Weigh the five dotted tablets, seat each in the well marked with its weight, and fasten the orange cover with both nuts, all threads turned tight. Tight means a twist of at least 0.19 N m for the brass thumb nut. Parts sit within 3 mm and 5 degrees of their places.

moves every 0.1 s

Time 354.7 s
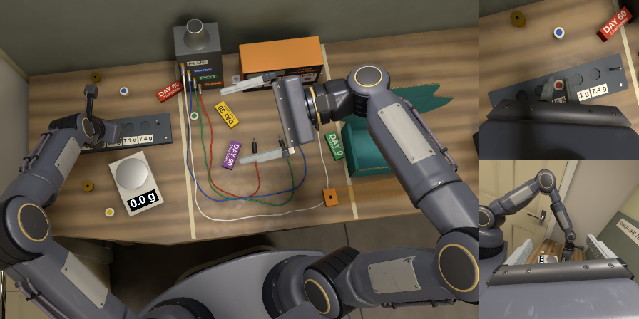C574 R494685316404517479473457586110e576650258 L418778349510591540597499476021e413671268

hold
hold
hold
L498500500
L498494499
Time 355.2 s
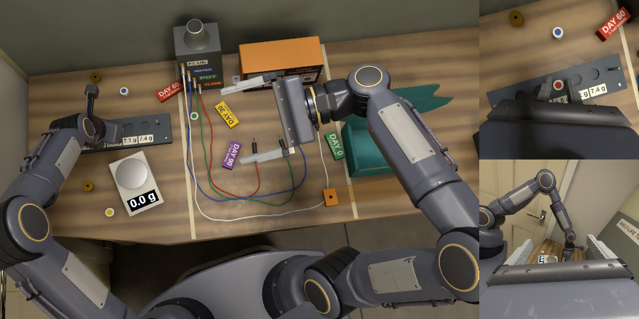C574 R494685316404517479473457586110e576650258 L418777349510591539597499476029e413671268

L498486501
L501475509e502494495
L504470521501500500509
L507478537502500500500
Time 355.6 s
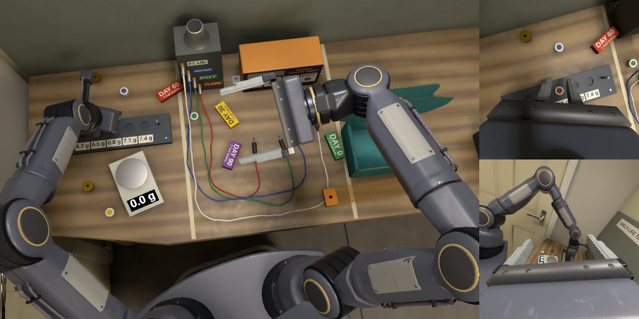C574 R494685315404517479473457586110e576650258 L418767356510591540597500476029e414669267

L509494547
L509511547502500499500
L507520540503500499500
L505521525
